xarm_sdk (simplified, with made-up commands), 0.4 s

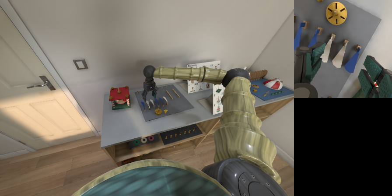R 693 -262 944, 0 -1 -100, -10 99 -1, 76. Base. Head -21 42. Camera 129 -30 1494, 69 -26 -68, -35 -94 0
arm.set_servo_cartesian([693.3, -261.8, 944.3, -179.6, -0.2, -174.2])
arm.set_gripper_position(580)
base.move(0.0, 0.0, 0.0)
head.move(-20.6, 42.4)

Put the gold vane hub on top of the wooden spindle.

arm.set_servo_cartesian([635.7, -301.4, 924.4, -179.9, -0.9, -141.3])
